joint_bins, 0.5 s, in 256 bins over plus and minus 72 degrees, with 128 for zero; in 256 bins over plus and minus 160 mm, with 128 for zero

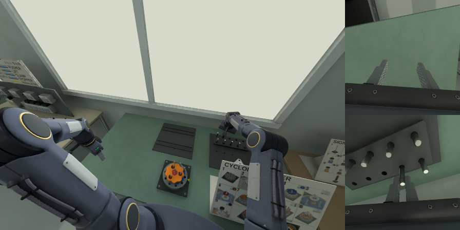R joints -2 67 -6 48 -25 51 28, 720 -222 78, 28 -8 -96, 30 95 0, 11. L joints 23 7 -27 108 -12 51 -58, 278 500 182, 0 0 -100, 26 97 0, 60. Torso joints 590. Base. Camera 56 22 762, 73 19 -65, 25 -97 0

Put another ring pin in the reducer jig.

116 107 125 151 127 130 138 0 128 128 128 128 128 128 128 138 128 128 128 128
